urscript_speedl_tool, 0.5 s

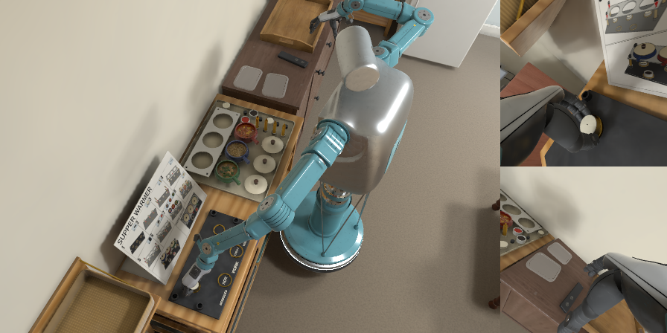R 377 1240 1603, 0 100 0, -94 0 35, 96, tips 15 -12 123, 21 106 124, 4 106 125. L -167 1544 517, 1 100 0, 64 0 77, 34, tips 15 -20 124, 24 -70 125, 6 -69 125. Base. Camera 1579, 2 82 57, 100 -3 0

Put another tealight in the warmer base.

speedl(in_tool([0.000, 0.000, 0.000, 0.00, 0.00, 0.00]), a=5) # right
rq_move(0) # right
set_thumb([0.000, 0.000, 0.000]) # right
set_index([0.000, 0.000, 0.000]) # right
set_middle([0.000, 0.000, 0.000]) # right
speedl(in_tool([-0.001, 0.000, -0.035, 0.00, 0.00, 0.00]), a=5) # left
rq_move(91) # left
set_thumb([-0.001, 0.031, 0.000]) # left
set_index([0.001, -0.035, 0.000]) # left
set_middle([0.000, -0.037, 0.000]) # left
set_base([0.000, 0.000, 0.000])
